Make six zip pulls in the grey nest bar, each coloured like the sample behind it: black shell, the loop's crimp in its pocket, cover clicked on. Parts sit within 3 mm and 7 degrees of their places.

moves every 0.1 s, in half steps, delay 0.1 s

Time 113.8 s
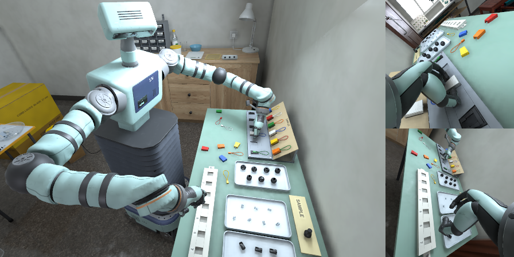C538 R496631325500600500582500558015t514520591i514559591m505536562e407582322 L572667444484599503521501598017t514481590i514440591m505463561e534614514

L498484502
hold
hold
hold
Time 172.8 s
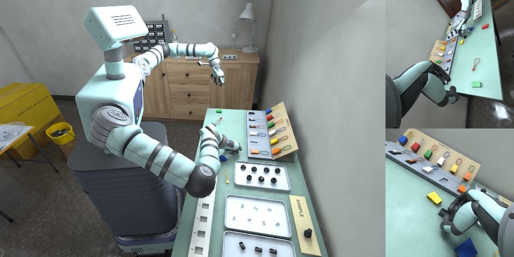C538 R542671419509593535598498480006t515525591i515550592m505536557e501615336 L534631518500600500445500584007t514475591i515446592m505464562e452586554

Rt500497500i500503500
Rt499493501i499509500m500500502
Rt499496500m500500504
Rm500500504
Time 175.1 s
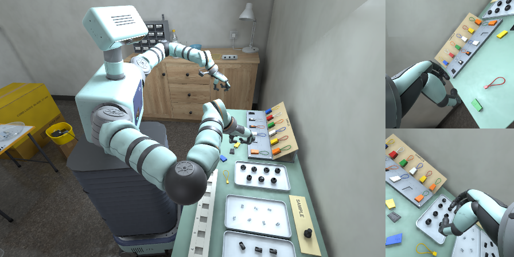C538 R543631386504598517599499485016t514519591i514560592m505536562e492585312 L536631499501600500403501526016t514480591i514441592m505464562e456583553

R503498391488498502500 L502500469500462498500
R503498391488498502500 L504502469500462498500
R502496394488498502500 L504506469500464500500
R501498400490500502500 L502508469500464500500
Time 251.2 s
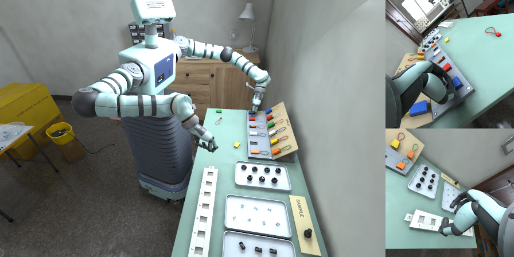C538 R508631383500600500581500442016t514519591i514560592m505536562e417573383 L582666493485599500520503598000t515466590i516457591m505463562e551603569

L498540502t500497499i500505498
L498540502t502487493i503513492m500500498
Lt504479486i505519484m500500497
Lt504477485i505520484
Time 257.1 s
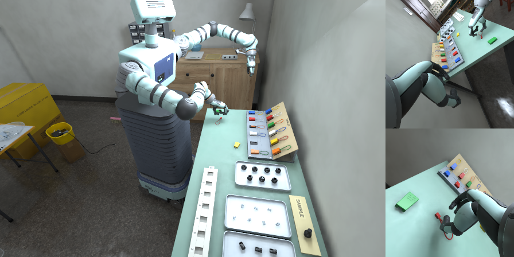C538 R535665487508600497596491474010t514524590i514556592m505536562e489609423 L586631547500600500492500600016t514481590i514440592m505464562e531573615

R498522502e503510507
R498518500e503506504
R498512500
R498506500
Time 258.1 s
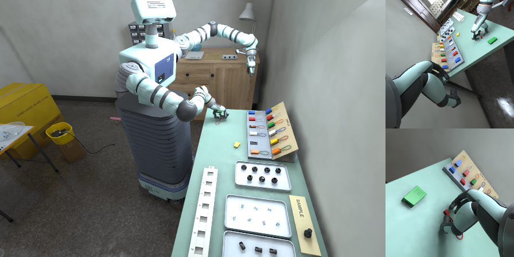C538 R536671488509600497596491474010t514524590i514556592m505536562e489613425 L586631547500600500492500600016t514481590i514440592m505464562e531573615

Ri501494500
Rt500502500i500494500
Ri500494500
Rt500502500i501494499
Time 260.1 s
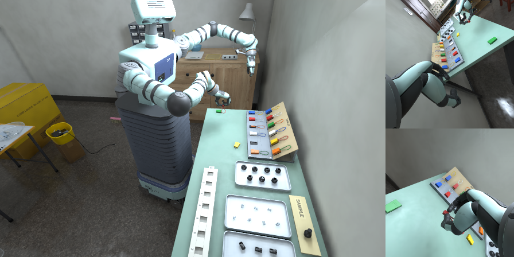C538 R538644477503600506600497495000t514528590i516546592m505536559e484594409 L586631547500600500492500600016t514481590i514440592m505464562e531573615

R519492397499474506500
R519494397499474506500
R519494399499474506500
R517496399499474506500
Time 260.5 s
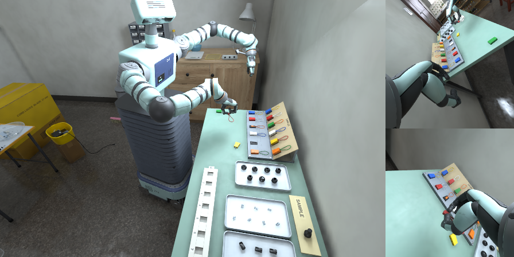C538 R542643454497600507599502515000t514528590i516546592m505536559e470591395 L586631547500600500492500600016t514481590i514440592m505464562e531573615

R519496399499476504500
R519498399497474505500
R517498397497474505500
R517498399497474505500
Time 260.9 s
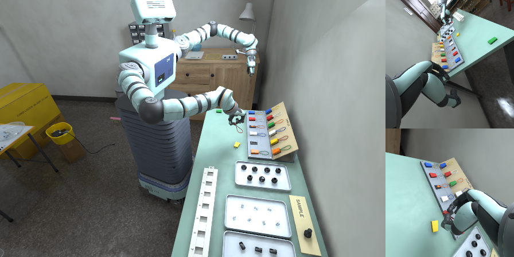C538 R547642432491599505594507533000t514528590i516546592m505536559e463589390 L586631547500600500492500600016t514481590i514440592m505464562e531573615

R517498401495474507500
R516498405495474507500
R514498414497476505500
R511498429496480503500
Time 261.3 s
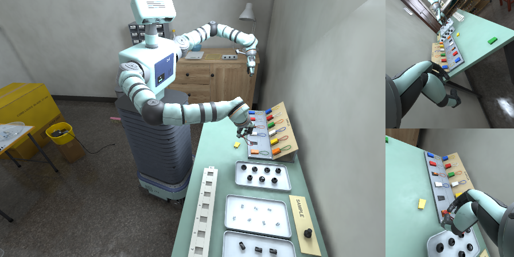C538 R551642410486599501585512551000t514528590i516546592m505536559e464591392 L586631546500600500492500600016t514481590i514440592m505464562e531573615

R509498441496484503500
R506496456496490501500
R503496473496494501500
R502496487496496501500
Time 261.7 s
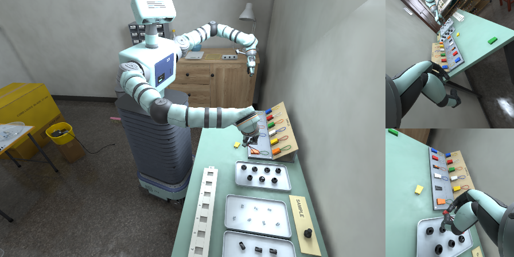C538 R553643398484599498580514559000t514528590i516546592m505536559e470592396 L586631546500600500492500600016t514481590i514440592m505464562e531573615

hold
hold
hold
hold
hold
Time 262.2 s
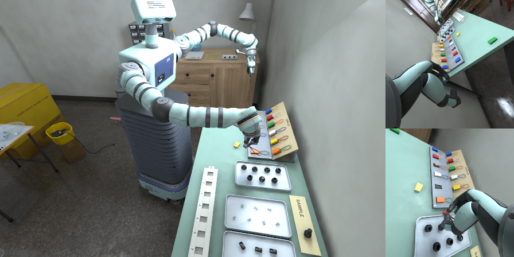C538 R553642397484599497579515560000t514528590i516546592m505536559e472592397 L586631547500600500492500600016t514481590i514440592m505464562e531573616

R496498501
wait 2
R496496501
hold
B500500501
B498495506
B496487516
B494477528
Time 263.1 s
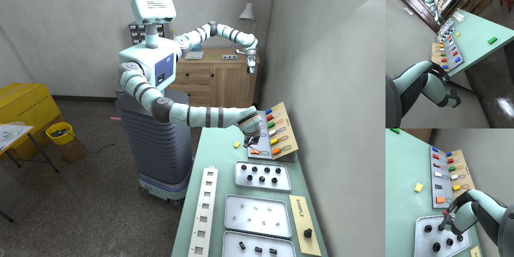C538 R554643398484599497578515560000t514528590i516546592m505536559e472592396 L585631547499600500492500600016t514481590i514440592m505464562e530573616

R491498496502500500500 B491467538
B489459548
B488452557
B487446564
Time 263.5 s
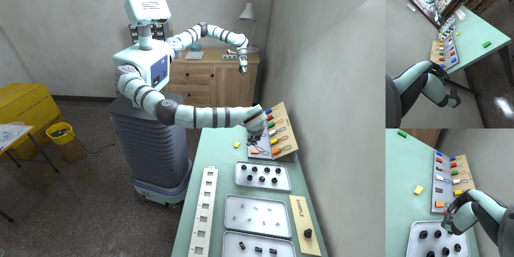C538 R557643401484599495571515569000t514528590i516546592m505536559e476592391 L572631553500600500481500598016t514481590i514440592m505464562e510573615

B486441570
L500498498 B485437574
B485435576
B485435577
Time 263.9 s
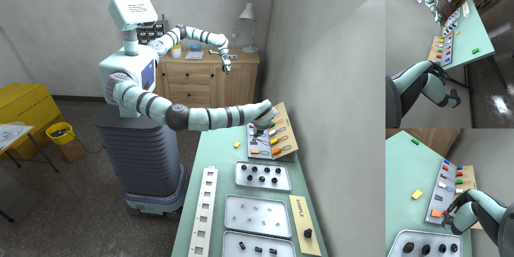C538 R564643409485599492555515582000t514528590i516546592m505536559e487592382 L546631561500600500460500592016t514481590i514440592m505464562e472573608

B485437576
R500498500 B485439572
B486443567
B488449561
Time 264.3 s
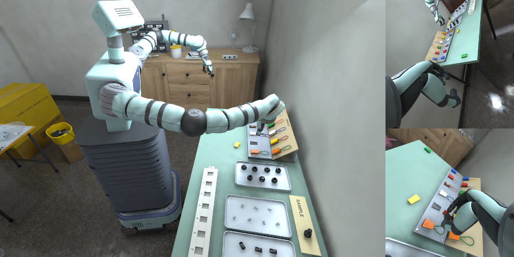C538 R568643418487599489535515593000t514528590i516546592m505536559e500592375 L516631562500600500440500580016t514481590i514440592m505464562e434573591

B489456553
B490464543
B492472533
B495482522
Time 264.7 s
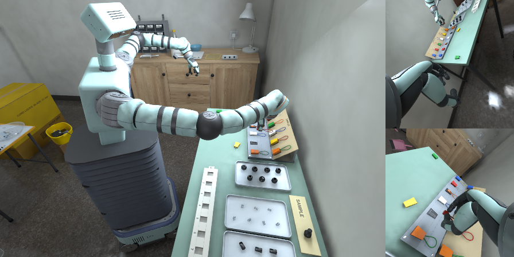C538 R571643425489599487519514597000t514528590i516546592m505536559e510592372 L496631558500600500428500569016t514481590i514440592m505464562e409573574

B498491511
hold
hold
hold
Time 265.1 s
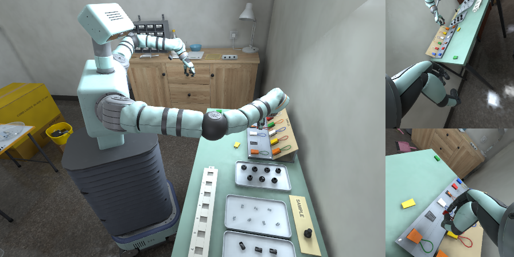C538 R571643427490599487515515598000t514528590i516546592m505536559e513592371 L491631557500600500425500566016t514481590i514440592m505464562e403573569

hold
hold
hold
hold
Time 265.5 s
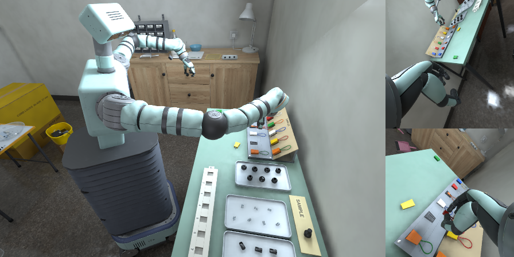C538 R571642427490599487515515598000t514528590i516546592m505536559e513592371 L491631557500600500425500566016t514481590i514440592m505464562e403573569

hold
hold
R500510502500500498500
R503528506499500494500
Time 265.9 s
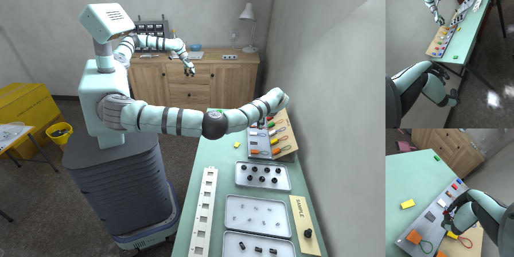C538 R571643427490599487515515598000t514528590i516546592m505536559e513592371 L491631557500600500425500566016t514481590i514440592m505464562e403573569

R501544506
R498554502500498498500
R496552501500498492500
R496540499499498486500
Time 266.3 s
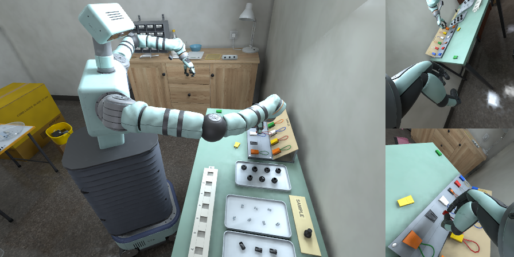C538 R572652429492599486514515598000t514528590i516546592m505536559e513597373 L491631557500600500425500566016t514481590i514440592m505464562e403573569

R495528497496500480500
R495518497496500478500
R496508499
R497500496499500496500
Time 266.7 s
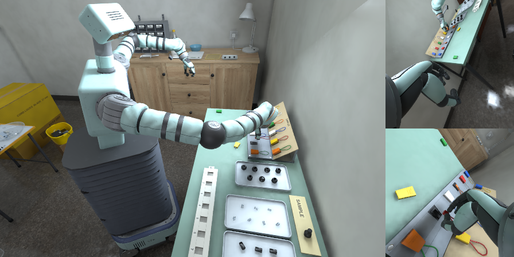C538 R572660429506599484516515598000t514528590i516546592m505536559e511601368 L491631557500600500425500566016t514481590i514440592m505464562e403573569

R498498498
hold
hold
hold
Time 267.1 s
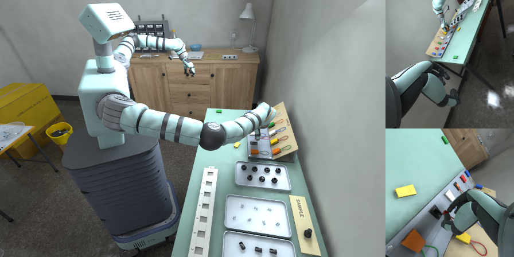C538 R572660429507598483516515598000t514528590i516546592m505536559e511601368 L491631557500600500425500566016t514481590i514440592m505464562e403573569

hold
R491504498501502504500
R487514498502504508500
R490518500503506507500
R492516500503506506500
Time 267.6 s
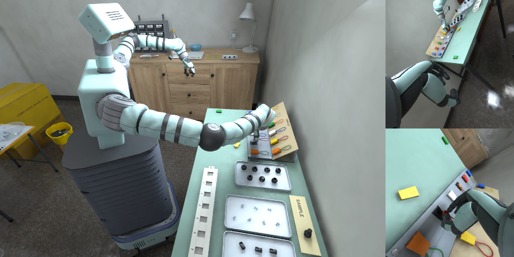C538 R570663429503599484517515597000t514528590i516546592m505536559e511602368 L491631557500600500425500566016t514481590i514440592m505464562e403573569

R493512497501504504500
R495510497
R498506498
R498502500
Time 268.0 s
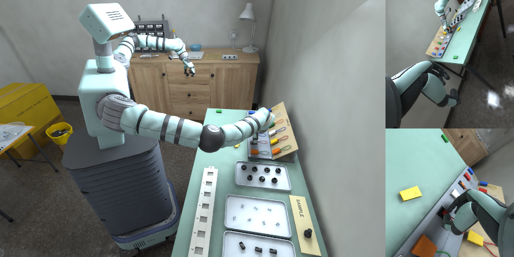C538 R570666429501599485519515597000t514528590i516546592m505536559e511604369 L491631557500600500425500566016t514481590i514440592m505464562e403573569

R498500500
hold
R496498499
R496498499502500502500
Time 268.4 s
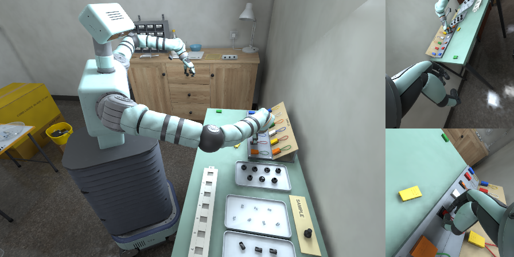C538 R570667429501599485519515597000t514528590i516546592m505536559e511604369 L491631557500600500425500566016t514481590i514440592m505464562e403573569

R498498498511498504500
R499498496520498508500
R499498494525498512500
R499500494524498510500
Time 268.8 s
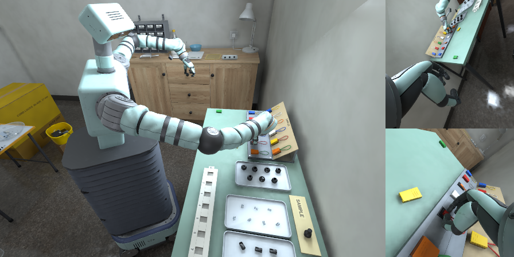C538 R569667429496600495518506598000t514528590i516546592m505536559e510606369 L491631557500600500425500566016t514481590i514440592m505464562e403573569

R500500498515498505500
R498498498
hold
hold
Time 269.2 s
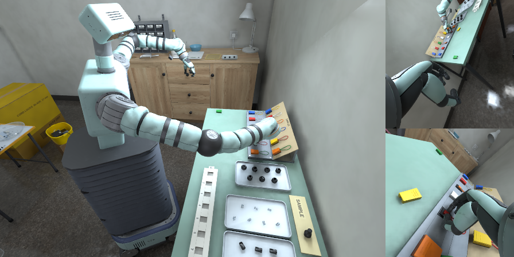C538 R570667429492600504517497599000t514528590i516546592m505536559e509609370 L491631557500600500425500566016t514481590i514440592m505464562e403573569

Ri500499500
Rt500501500
Rt500499500i500501500
Rt500498500
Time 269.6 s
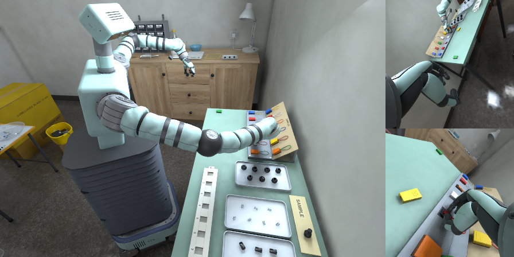C538 R569667429492600504517498599000t514528591i516546592m505536559e509609369 L491631557500600500425500566016t514481590i514440592m505464562e403573569

Rt500497500i500503500
Rt500496500i499507500m500500501
Rt500498500m500500502
Rt501500500
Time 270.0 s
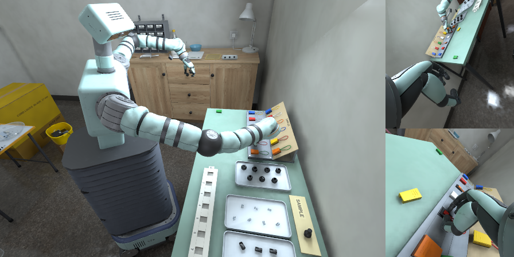C538 R569667429492600504517498599006t514525590i515550592m505536560e509609369 L491631557500600500425500566016t514481590i514440592m505464562e403573569

Rt500501500m500500502
hold
hold
R498476498500502500500t499495501i499506500
R498456498500504500500t499493502i499507500e506474487
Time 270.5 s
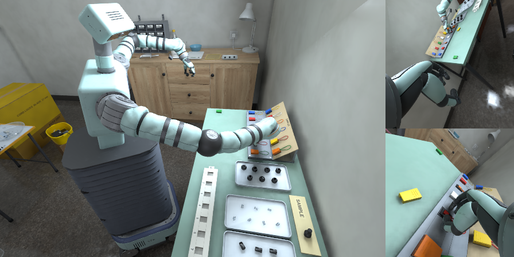C538 R569667429492600504517498599007t514525590i515553592m505536562e509609369 L491631557500600500425500566016t514481590i514440592m505464562e403573569

R498456498500516500500t499494501
R497468496500530500500t500497499
R497472496500536498500
R496472499500536498500
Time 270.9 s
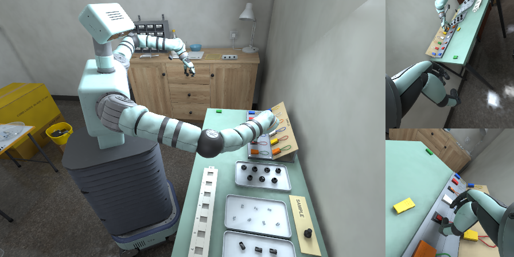C538 R570659429493600504532498595017t514519591i514560592m505536562e509604363 L491631557500600500425500566016t514481590i514440592m505464562e403573569

R492474500500536498500
R487478498500536500500
R481482498500536500500
R477484496500536500500
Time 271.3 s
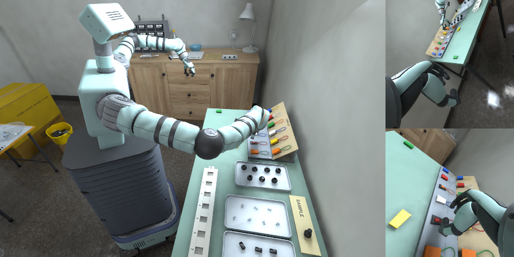C538 R568654429496600505557498582017t514519590i514560592m505536562e508597355 L491631557500600500425500566016t514481590i514440592m505464562e403573569

R475488495498536500500
R475492497498536500500
R473494497500536500500
R473494497500536500500
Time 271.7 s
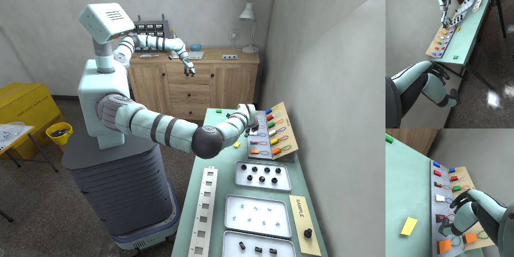C538 R563653428498600505577499564017t514519590i514560592m505536562e507592351 L491631557500600500425500566016t514481590i514440592m505464562e403573569

R475496495498538500500e503492504
R475496495498538500500
R475496497498536500500
R475498497498536500500
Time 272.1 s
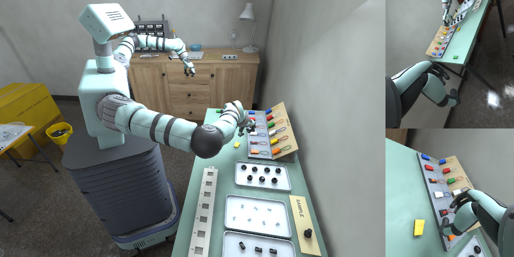C538 R557652428499600504592499540017t514519590i514560592m505536562e507590350 L491631557500600500425500566016t514481590i514440592m505464562e403573569

R475500497498536500500
R473500497500538500500
R475500495498538500500
R475502495498536500500
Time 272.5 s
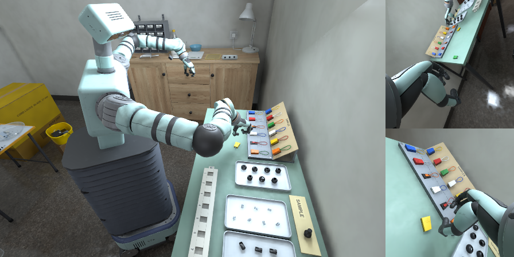C538 R552653427500600503599499512017t514519590i514560592m505536562e508591352 L491631557500600500425500566016t514481590i514440592m505464562e403573569

R475504497498536500500
R479506498498536500500
R483512497498536500500
R485516497498536500500
